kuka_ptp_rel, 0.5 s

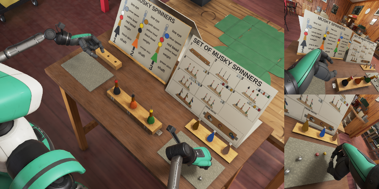R joints 65 73 -80 107 -139 61 -107, 510 -365 49, 1 0 -100, 91 -42 1, 2, tips 17 34 106, 19 58 108, 7 44 65, -10 41 59, -22 41 53. L joints 17 60 -12 99 101 -41 27, 541 257 178, 12 -86 -50, -99 -13 0, 14, tips 15 -27 124, 15 -68 126, 6 -43 74, -10 -40 66, -21 -39 60. Torso joints 312. Base. Camera -10 -590 1181, 42 43 -80, 72 -69 1

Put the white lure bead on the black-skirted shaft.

R: PTP_REL {A1 9.63, A2 -6.85, A3 -0.67, A4 7.00, A5 4.31, A6 11.99, A7 0.19}
R: GRIP(0.0)
R: SET_ring({ring_x 0.1, ring_y 1.6, ring_z -1.2})
R: SET_little({little_x -0.5, little_y 0.3, little_z -1.2})
L: PTP_REL {A1 -0.01, A2 0.26, A3 0.14, A4 0.33, A5 -0.03, A6 0.03, A7 0.35}
L: GRIP(14.0)
SET_torso({t1 -1.7})
